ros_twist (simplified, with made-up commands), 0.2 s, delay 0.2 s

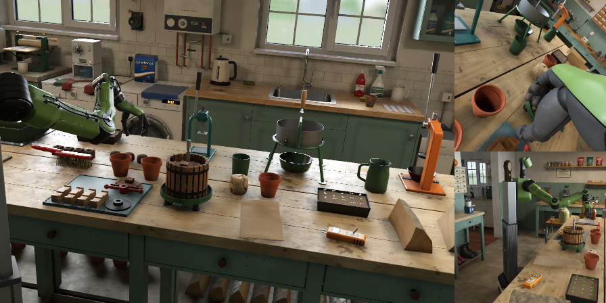R 431 -652 223, -6 -4 -100, -38 -92 6, 43, tips 15 18 125, 24 76 126, 7 76 125, -10 40 66. Base. Camera -1210 -15 766, 79 -52 -33, -53 -85 7

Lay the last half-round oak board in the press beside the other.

twist: {linear: {x: 0.001, y: 0.004, z: -0.007}, angular: {x: 0.00, y: 0.00, z: 0.00}}
gripper: {position: 0.043}
thumb: {thumb_x: 0.000, thumb_y: 0.000, thumb_z: 0.000}
index: {index_x: 0.000, index_y: 0.000, index_z: 0.000}
middle: {middle_x: 0.000, middle_y: 0.000, middle_z: 0.000}
ring: {ring_x: 0.000, ring_y: 0.000, ring_z: 0.000}
cmd_vel: {linear: {x: 0.000, y: 0.000}, angular: {z: 0.00}}
